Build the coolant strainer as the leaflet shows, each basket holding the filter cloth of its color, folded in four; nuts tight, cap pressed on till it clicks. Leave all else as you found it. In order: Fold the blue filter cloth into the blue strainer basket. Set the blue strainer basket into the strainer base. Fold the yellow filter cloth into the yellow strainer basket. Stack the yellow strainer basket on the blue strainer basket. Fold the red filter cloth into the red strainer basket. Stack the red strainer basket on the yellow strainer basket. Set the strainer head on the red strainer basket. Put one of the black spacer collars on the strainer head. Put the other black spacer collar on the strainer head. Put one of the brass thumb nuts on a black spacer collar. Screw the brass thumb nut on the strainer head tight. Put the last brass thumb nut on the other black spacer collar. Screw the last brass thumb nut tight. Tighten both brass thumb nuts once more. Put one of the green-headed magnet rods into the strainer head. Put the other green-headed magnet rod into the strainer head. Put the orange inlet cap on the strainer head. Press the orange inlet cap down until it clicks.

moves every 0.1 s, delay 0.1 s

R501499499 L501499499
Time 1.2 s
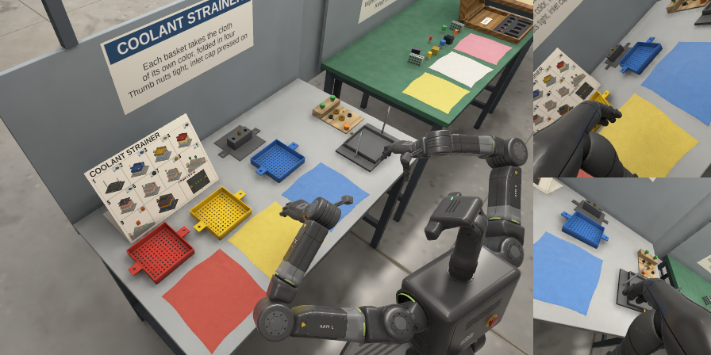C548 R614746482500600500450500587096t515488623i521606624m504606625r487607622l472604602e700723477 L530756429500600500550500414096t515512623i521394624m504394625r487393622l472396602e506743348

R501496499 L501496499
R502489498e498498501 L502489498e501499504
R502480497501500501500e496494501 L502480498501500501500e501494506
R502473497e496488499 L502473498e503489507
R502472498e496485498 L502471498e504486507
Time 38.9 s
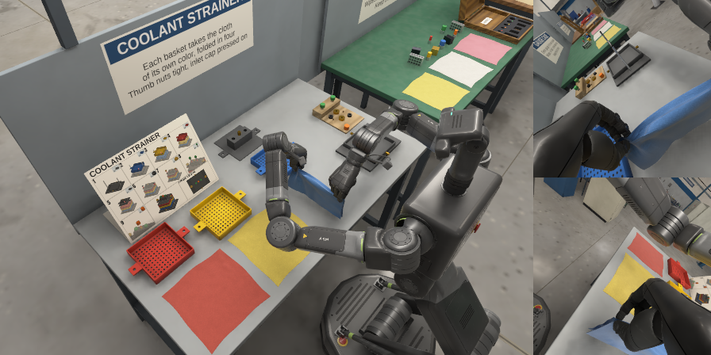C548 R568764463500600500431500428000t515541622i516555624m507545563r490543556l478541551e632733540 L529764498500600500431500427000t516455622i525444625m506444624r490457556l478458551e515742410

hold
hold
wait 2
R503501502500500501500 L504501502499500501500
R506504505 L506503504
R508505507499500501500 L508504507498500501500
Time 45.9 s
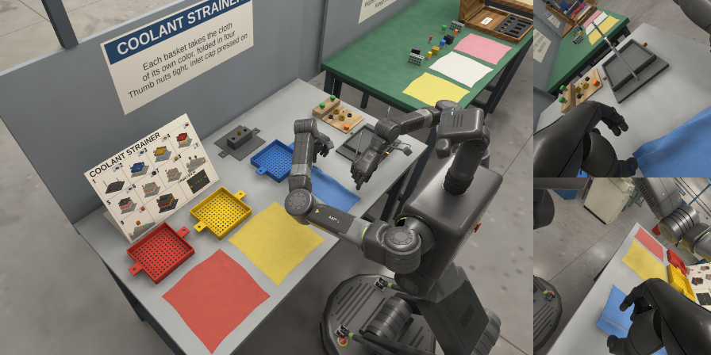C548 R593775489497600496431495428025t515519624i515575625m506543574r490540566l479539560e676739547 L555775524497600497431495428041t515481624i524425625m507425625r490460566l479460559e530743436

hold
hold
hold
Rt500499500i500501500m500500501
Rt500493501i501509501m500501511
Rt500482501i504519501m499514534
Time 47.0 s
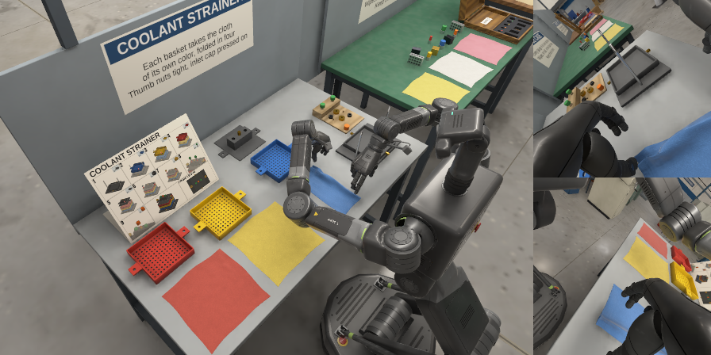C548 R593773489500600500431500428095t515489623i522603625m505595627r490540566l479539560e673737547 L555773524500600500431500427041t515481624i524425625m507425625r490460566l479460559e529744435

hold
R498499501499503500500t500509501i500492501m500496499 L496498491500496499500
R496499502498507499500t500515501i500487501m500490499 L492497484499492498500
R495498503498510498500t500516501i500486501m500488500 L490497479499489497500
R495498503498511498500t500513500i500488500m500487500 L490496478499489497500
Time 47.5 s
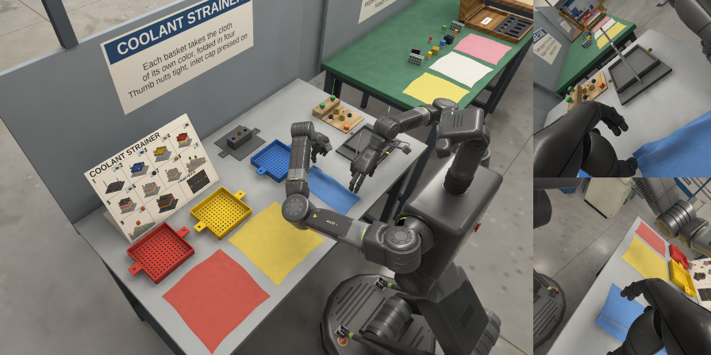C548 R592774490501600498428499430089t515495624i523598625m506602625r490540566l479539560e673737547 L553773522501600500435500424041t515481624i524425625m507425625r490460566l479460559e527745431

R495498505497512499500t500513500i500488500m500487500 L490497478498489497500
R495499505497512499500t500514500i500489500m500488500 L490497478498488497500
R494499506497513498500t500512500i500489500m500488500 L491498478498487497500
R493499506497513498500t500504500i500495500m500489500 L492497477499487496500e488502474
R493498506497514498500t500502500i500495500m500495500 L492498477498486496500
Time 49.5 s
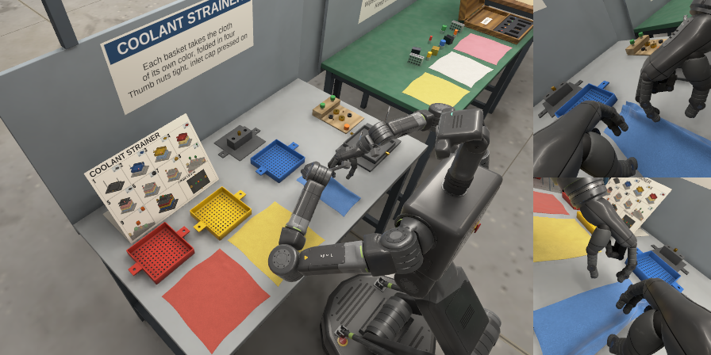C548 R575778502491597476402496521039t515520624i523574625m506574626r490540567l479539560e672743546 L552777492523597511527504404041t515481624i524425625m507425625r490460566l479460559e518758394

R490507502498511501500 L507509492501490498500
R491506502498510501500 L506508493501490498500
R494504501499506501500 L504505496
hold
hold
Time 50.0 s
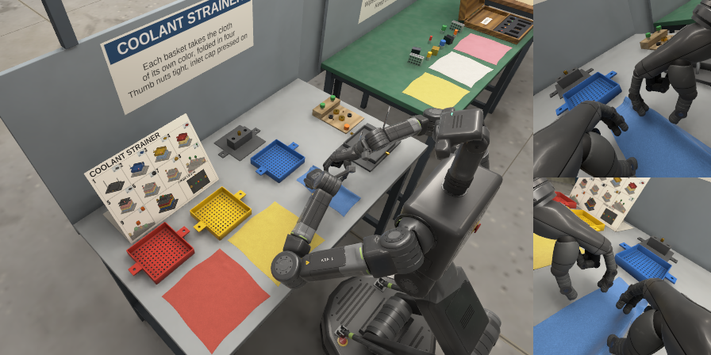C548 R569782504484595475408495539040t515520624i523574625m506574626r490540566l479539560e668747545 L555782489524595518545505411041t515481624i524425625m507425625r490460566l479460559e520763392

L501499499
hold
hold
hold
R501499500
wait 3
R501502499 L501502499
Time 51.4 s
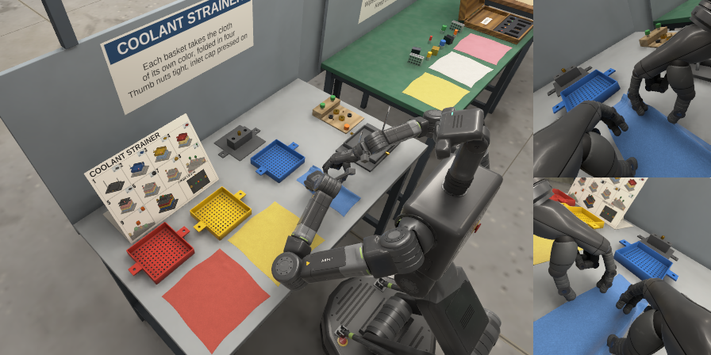C548 R569786504484595475408495539040t515520624i523574625m506574626r490540566l479539560e669749544 L555785489524596517545505411041t515481624i524425625m507425625r490460566l479460559e520763391

R501510499 L502510500
R501510499 L501510500
R501509500 L501508500
R501507500 L501507500
R501504499 L501504500
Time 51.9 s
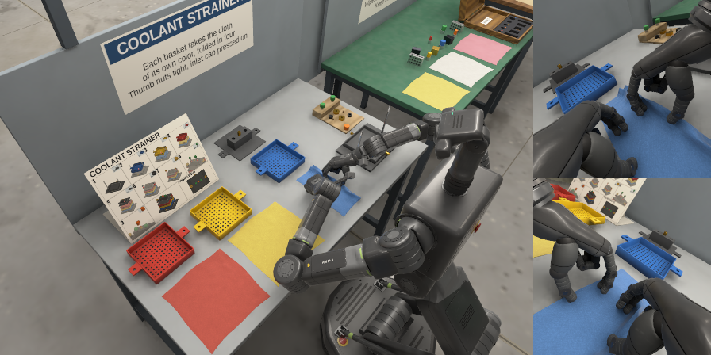C548 R569791504484595475408495539040t515520624i523574625m506574626r490540566l479539560e670752543 L556790490524595517545505411041t515481624i524425625m507425625r490460566l479460559e522766390

hold
Lt499500500
Rt499499501
hold
R500502499t500500501m500499500 Lt499499500
R500503499t501513497i500494499m500493498r500500499l500500498 L500503499t500485497i499507499m499507498r500500499l500500499
Rt502527493i499487498m500486496r500500497 Lt502470491i499515497m499514496r500500497l500500497
Rt504541483i498479494m499480492l501500497 Lt505455480i498524493m499522492
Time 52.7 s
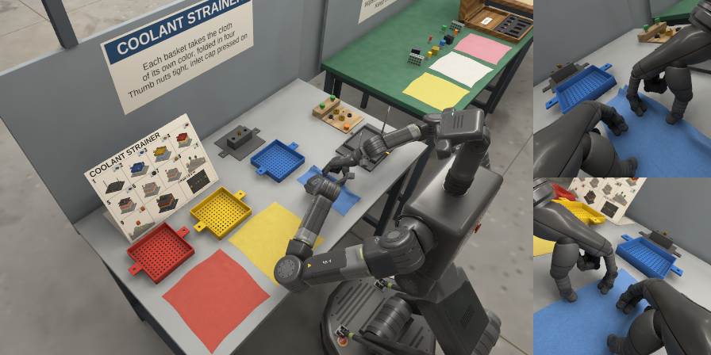C548 R569791504484595475408494539037t516521624i523573625m506573625r490540566l479539560e670752543 L556791490524595517544505411037t516478624i523427625m507426625r490460566l479460559e522766390

Rt503532486i498482495m499482494r500500497 Lt505462480i498522493m499521492r500500497l501499497
Rt501514494i499490497m499489497r500500497l501501497 Lt502482492i499514496m499513496r500500497l501499498
Rt500504500i500494499m500495500r500500497 Lt501489496i499511497m500509498l501499498
R501500500t500502500i500495499m500497500l500500499 Lt500492497i499509497m500507498l500500499
Rt499493503i500499500m500502501r500500502l501500501 L500501499t499503502i499503499m500501500r500500502l501501501
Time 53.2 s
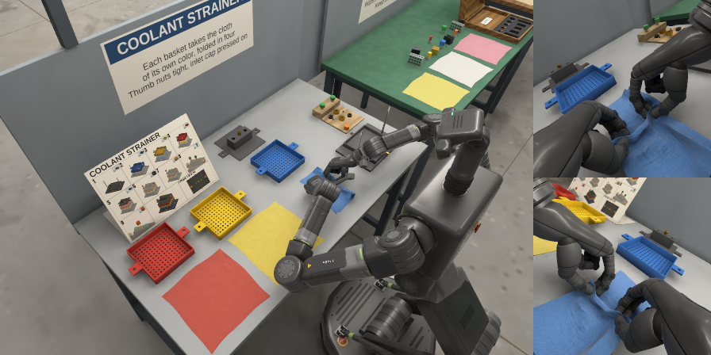C548 R569792504484595475408494539000t517547618i522562623m506559622r490540561l479540555e670752543 L556791490524595518544505411000t518453618i523439624m506439622r490460561l479459555e522767390

Rt498483505i501505502m500507503r500500504l500500502 Lt497517506i500496501m500495502l500500502
Rt497480505i501507502m500509503l500500502 Lt497521507i501493502m500492503l500500502
Rt498484504m500511504r499501503l500500502 Lt497521505i501492502m500491504r500500502l500500502
Rt499490502m500510504r500500502l500500502 Li500496501m500491504r500500502
Rt498493501m500509503r500500502 Lt498510501i500499500m500493503r500500502l500500502
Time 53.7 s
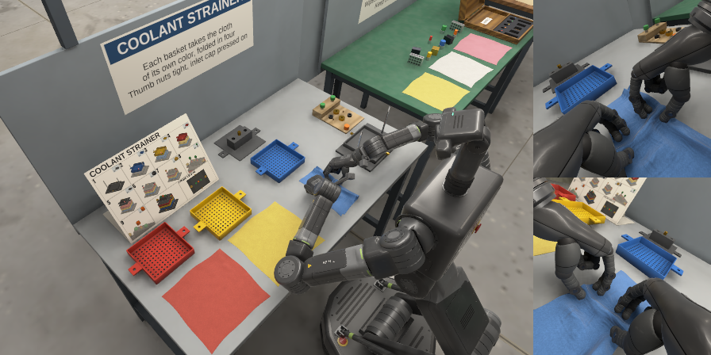C548 R569791504483595475408494539021t516530623i524567625m506564624r490540564l479540557e670752543 L556791490524595518544506411021t517469624i524433625m506435624r490460563l479460557e522767390

Rt498494501r500500501l500499501 Lt497508500m501494502r500500502
Rt497495501l500499501 Lm501494502l500500501
Rt497495501m500505502 Ll500501501
Rt498500500m500501501 Lt499495499i500503499m500501499
Rt500512497i499494499m500495499r500500498l500500499 Lt501480495i499509497m499509497r500499498l501500499
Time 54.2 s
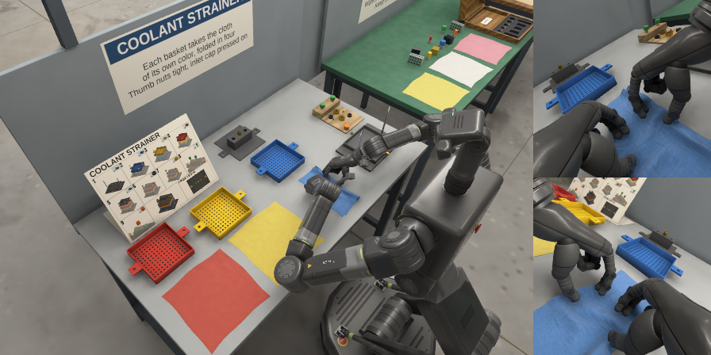C548 R569791504483595475408494539029t516525625i524568625m506570625r490540566l479539560e670752543 L556791490524595518545506411030t516477624i524432625m507432625r490460566l478460559e522767390

Rt501523493i499489497m500489496r500500497l501500497 Lt503466488i498516495m499516494r500500497l501500497
Rt502529490i498486496m499486495 Lt504462482i497519493m499519492
Rt501518493r500500497l501501497 Lt502477489i498512496m499512495r500500497l501500497
Rt500504499i500496499m500497500r500500497l501501497 Lt501488495i499508498m499507498r500500497
Rt500501500i500497500m500499501 Lt500495499i500505500m499504500l500500498
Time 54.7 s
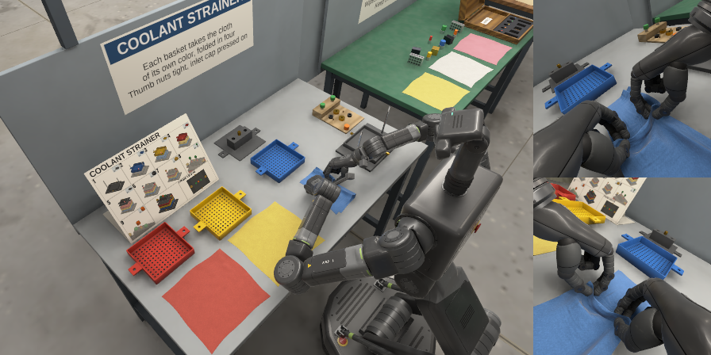C548 R569792504483595475408494539000t517544620i522559623m506560622r490540562l479539556e670752543 L556791490524595518544505411000t517455619i522441623m506442622r490460562l479460556e522767390

Rt499499501i500498500m500500501r500500497l500500498 Lt499499501i500504500m500503501r500500497l500500498
Rt499501501i500497500m500499501l500500498 Lt499500501l500500498
Ri500496499m500498500r500501497l500500498 Lt499502502i500502500m500502501r500499497l500499498
Rt500507498i499494499m500496500l500501498 Lt499497499i500504499m500503499
Rt503523488i498486494m499488495l500501499 Lt502480491i499512496m500511496r499498499l500499499
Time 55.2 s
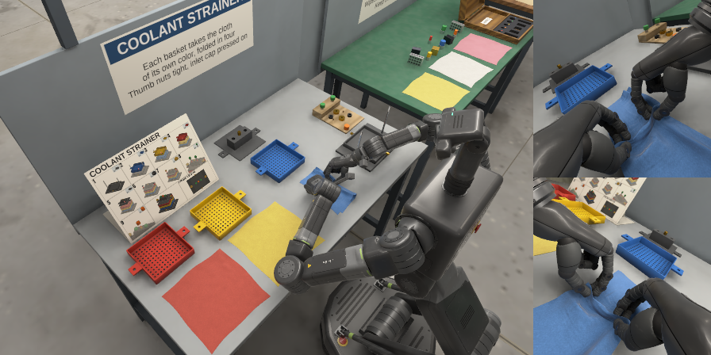C548 R569791504483595475408494539001t516543622i523558624m506559623r490540558l479540553e670752543 L556791490524595518544506411001t517459622i523443624m506443623r490460558l479460553e522767390

Rt506538474i496477489m499479490r499502499 Lt505464476i497521490m499519489
Rt507540470i496475487m498478488 Lt506459471i496523488m498522488r499499499l500499499
Rm499478488l500501499 Lt506459470i496524487m498521487r500499499
Rt507541470i495474487m500478488r500501499 Li496525487r500499498
Ri496473487m498477488 Lt506458470i496526487m498522487
Rm498477487 Ll500500499
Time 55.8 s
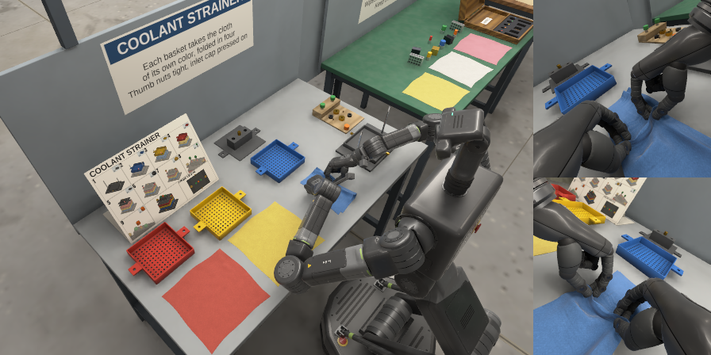C548 R569791504483595475408494539000t517544621i524558625m506558623r490543557l478542551e670752543 L556791490524595518544506411000t518457621i523443624m506446622r490458557l478458552e522767390

Rt507542469i495472486m499477487 Lt506458469i494527486
Rm498477487 Lt506457469i495528486m498522487
Lt506457468m498522486
Rt507543468i495472485m498476486 Lm498522486
R501500500 L500501498t506455467i494528485
R501498500r500500499 L500498498m498522486
R501495500 L499495498
R501492500t507544468 L499493499
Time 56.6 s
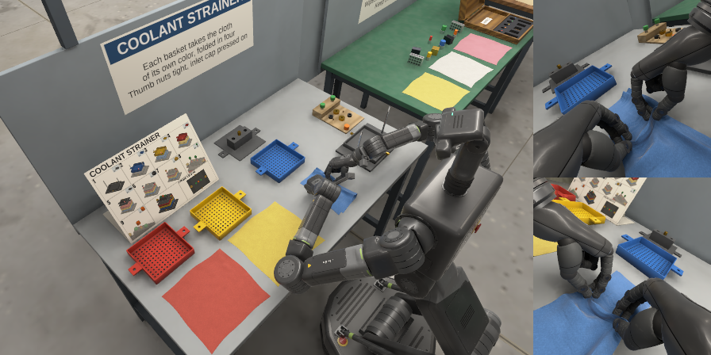C548 R569791504483595475408494539000t517543622i524557625m507557624r490543556l478542551e670752543 L556791490524595518544505411000t519457622i524444625m506449623r490457556l478458551e522767390

R501489500 L499490499i493529484m498521486
R501488500 L500488499
R501488500i493472485m498476485e498491503 L500487499t503463470m499513491
R500488499 L501488499t507471476m500503499
R500488499m498475485 L501489499t506474478i493523487
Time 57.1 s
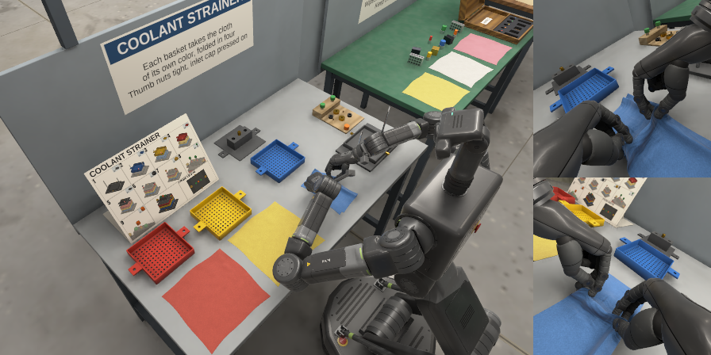C548 R569787504484595475408495539000t517543622i524557625m506557624r490543556l478542551e670750544 L555786490524596517545505411000t516440615i524449624m505465613r490457556l478458551e521765391

R500489499 L500489499
R501490499t507545467i493472485 L500490499m499504497
R501492499 L500491499t506475479
R501493499 L501494499
Ri493471485 L501496499t506475480
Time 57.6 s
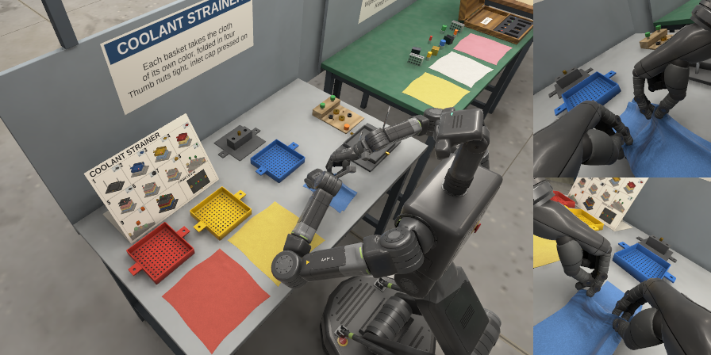C548 R569782504484595475408495539000t517543622i524557625m506556625r490543556l478542551e669747545 L555782490524596517545505411000t516439614i524452623m505465615r490457556l478458551e520763392

hold
hold
Rt507546466m498475484 Lt506477481i494520489m500504498r500499499l500499499
Lt504483488i495516492m499500500r500499498l500499498
L500499499t502488492i497512493m499497501r500500499l500500499
L500498499t499510504i501498498m500481506r500501502l501502503
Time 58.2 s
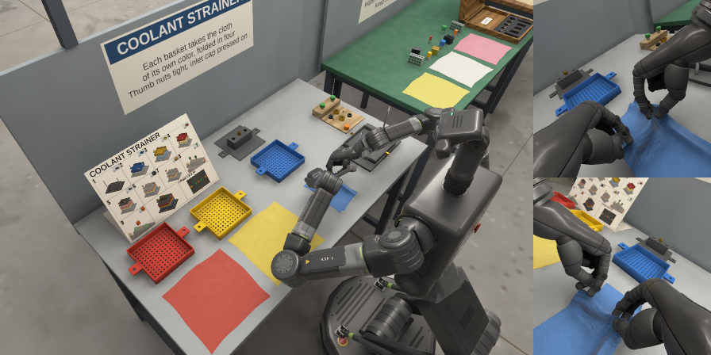C548 R569781504484595475408495539000t517542622i524557626m506556624r490543556l478542551e669747545 L555781490524596517545505411000t516438615i523450624m504464615r490457555l478457549e520763393

L500497499t497537511i504479500m502465509r500502506l501503507
L501496499t497545511i504476501m502458510r500502507l501503509
L501496499t496549511i503475502m499462509
Lm498473506
L500497499t499513500i500494501m499492501r500500502
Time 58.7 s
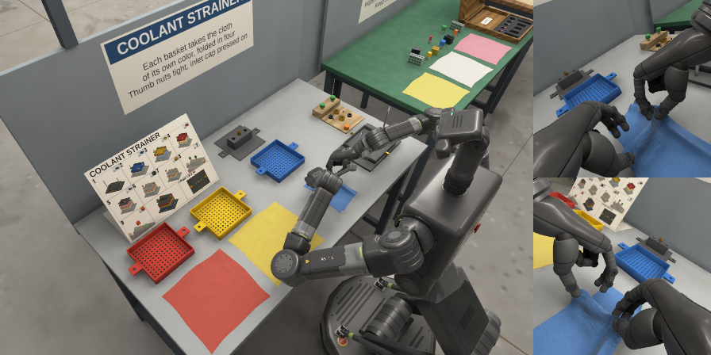C548 R569781504484595475408495539000t517542622i524557626m507556624r490543556l478542551e669747545 L555780490524595517545505411038t513478625i526425624m505426623r490459562l478461558e519762393

Lt501503500r500500502l501500501
Lt501500500i498500501m501500501r500500502
Li499501500m501501501r500500502
Lt501499499i499501500m501501501r500500502
hold
Li499501500m501501500
Lt501499500m501501500
L501501499
L503503499
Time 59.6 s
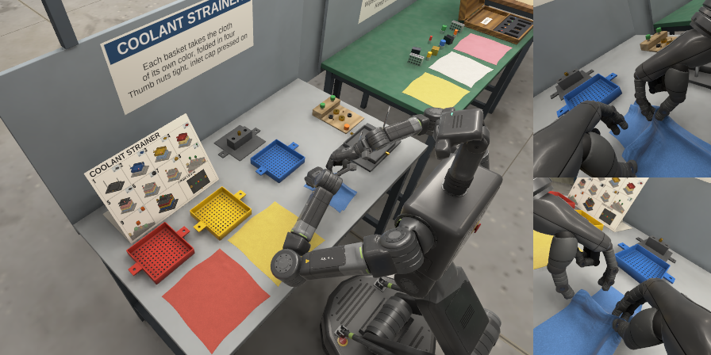C548 R569781504484595475408495539000t517542622i524557626m507556624r490543556l478542551e669747545 L555780490524596517545505411046t514484624i524423625m506423625r490459566l479461560e519762393

L505505498
L505506498
L505507498
L504508498
L503509499e502502497
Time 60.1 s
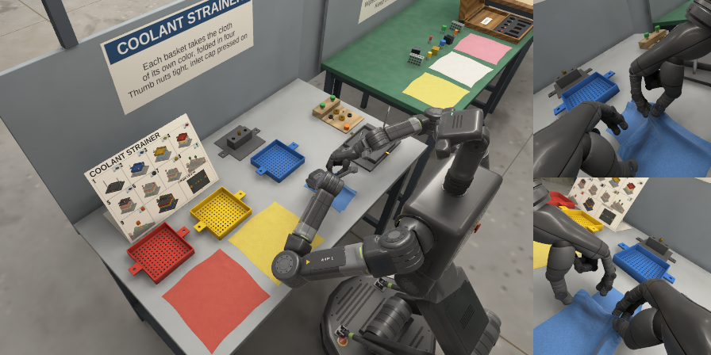C548 R569781504484595475408495539000t517542622i524557626m507556624r490543556l478542551e669747545 L557782489524596517545505411045t515483624i524423625m506423625r490459566l479461560e520764393

L501510499e501502496
L500510500e502503497
L500509499e502505497
L501507500e502504498
L501507499e502503498
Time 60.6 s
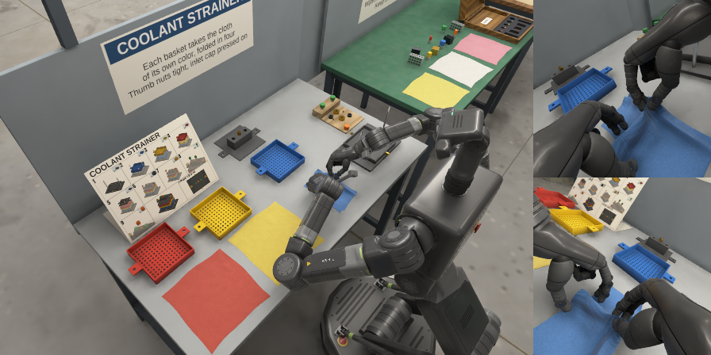C548 R569781504484595475408495539000t517542622i524557626m507556624r490543556l478542551e669747545 L557788489524596517545505411045t515483624i524423625m506423625r490459566l479461560e521765391

L501505499
hold
hold
hold
L500498500t500498500i500502500m500502500
L501497500t500495500i500505500m500504500
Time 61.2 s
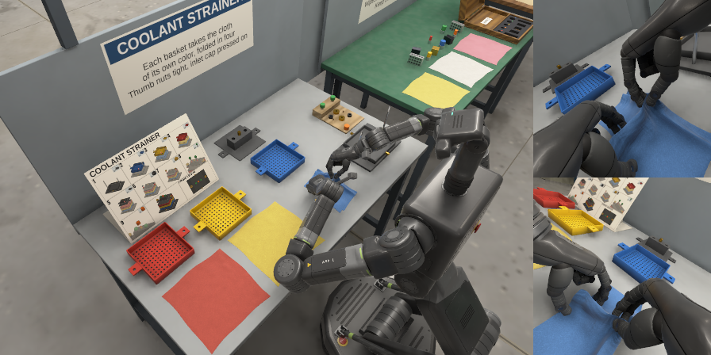C548 R569781504484595475408495539000t517542622i524557626m507556624r490543556l478542551e669747545 L558790489524596517545505411045t515483624i524423625m506423625r490459566l479461560e522766390

L501496500
L501497500t500496500i500504500m500504501
L501497500t500496500i500504500m500504501
L501497500t500496500i500504500m500504500
L501496500t500496500i500504500m500505500
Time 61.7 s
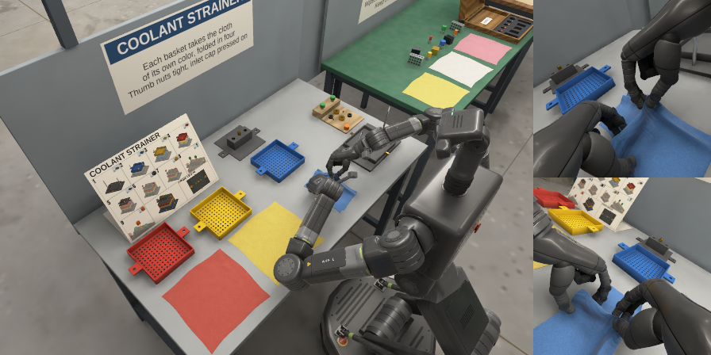C548 R569781504484595475408495539000t517542622i524557626m507556624r490543556l478542551e669747545 L558789490524596517545505411034t515478624i524429625m506428625r490459566l479461560e522766391

L501496501t500496500i500504500m500505500
Lt500496500i500504500m500505500
Lt500495500i500504500m500505500
L500499499t500495500i500504500m500505500
Lt500495500i500504500m500505500
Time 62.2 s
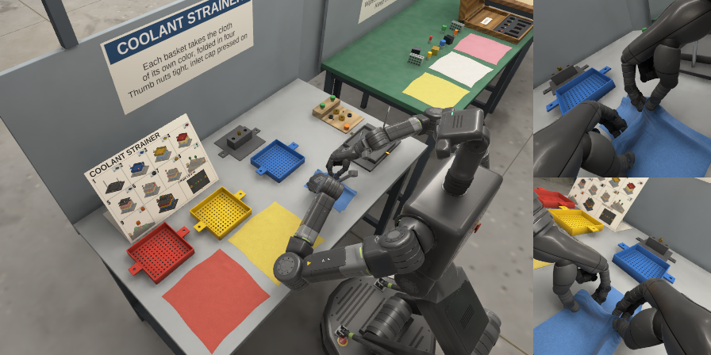C548 R569781504484595475408495539000t517542622i524557626m507556624r490543556l478542551e669747545 L558788490524596517545505411023t515472625i524434625m506435625r490459566l479461560e522766392

Lt500495500i500504500m500505500
Lt500495500i500504500m500505500
Lt500495500i500504500
Li500505500
Lt501492497i499504499m500504498l500499499
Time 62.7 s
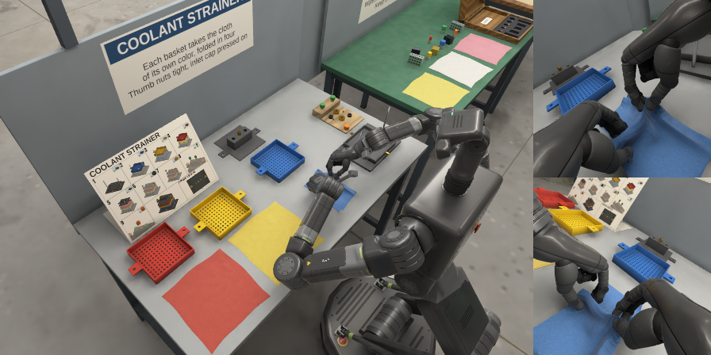C548 R569781504484595475408495539000t517542622i524557626m507556624r490543556l478542551e669747545 L558788490524596517545505411008t515464625i524441625m506443626r490459566l479461560e522766392

Lt501485494i498507497m500508496r500500497l500500498
Lt502482493i498508497m500510496l501500497
Lr500500497l501500497
Lt502481493i498508497m499510496r500500497
Lt502483493m499509496r500500497l501500497
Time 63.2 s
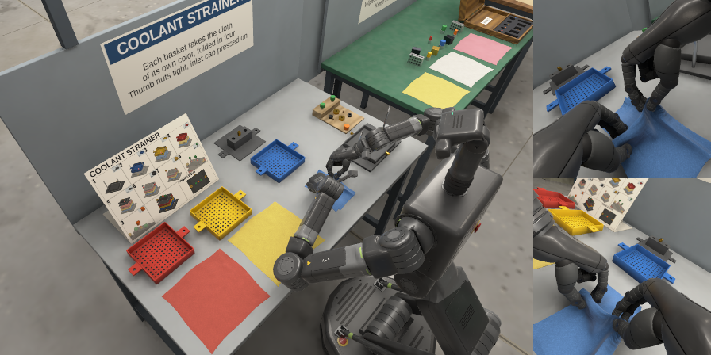C548 R569781504484595475408495539000t517542622i524557626m507556625r490543556l478542551e669747545 L558788490524596517545505411001t515461624i523444625m507445625r490459563l479461556e522766392

R500496500 L501495499t501486495i499506498m499507497
R500492500 L500491499t501489496i500505498m499506497r500500497l500500498
R500489500 L500488499t501491497i500504499m499505498l500500498
R501489499 L500488499t501493498i500503499m499504498r500499497l500499498
R501488499 L500486499t501494498i499502499
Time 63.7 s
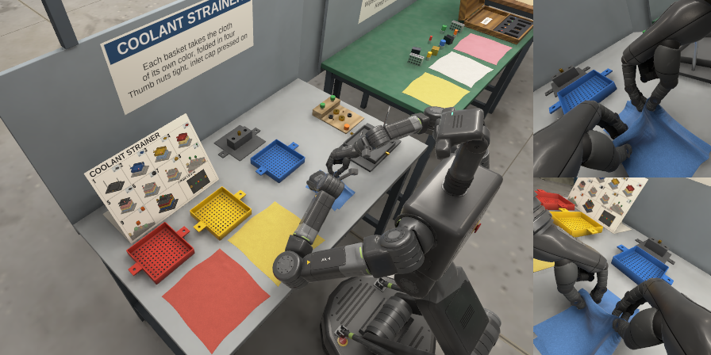C548 R569779505484595475408495539000t517542622i524557626m507556625r490543556l478542551e668746545 L558785490524596517545505411001t515461624i524444625m506445625r490460559l479461553e521765393

R500487499 L499485500t500495498i499502499
R500486499 L498484500t500495499m500503499r499498500l500499500
R500486499 L498485500t501494498r499499501
R500485500 L498483501t501490497i500504499m500505498r499499500l500499500
R499485500 L498483501t501491497m500505498r500499499
